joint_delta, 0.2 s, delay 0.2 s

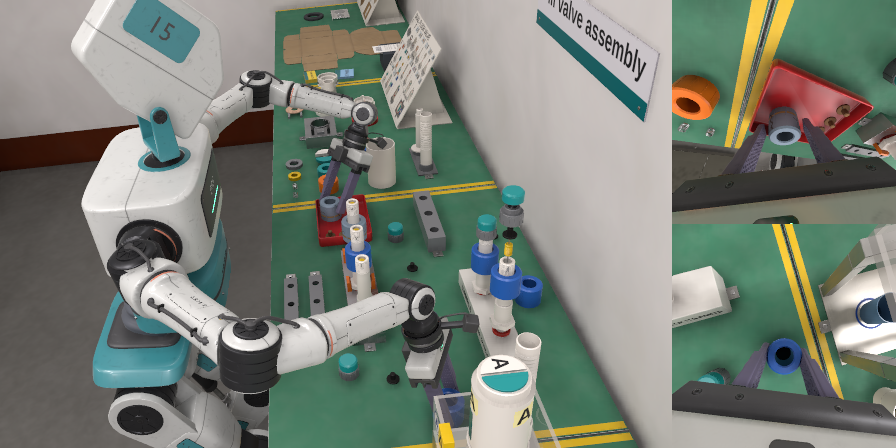R joints 96 52 -109 89 -100 69 -117, 563 -346 31, 24 -10 -97, -40 -92 0, 55. L joints 92 63 -104 83 116 -96 51, 383 357 45, -42 -27 -86, 54 -84 0, 68. Torso joints 288. Base. Camera 394 -1103 994, 0 82 -57, 99 -5 -8

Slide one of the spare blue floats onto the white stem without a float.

R501500500503500502502495 L529510518518505465525500 B500500500
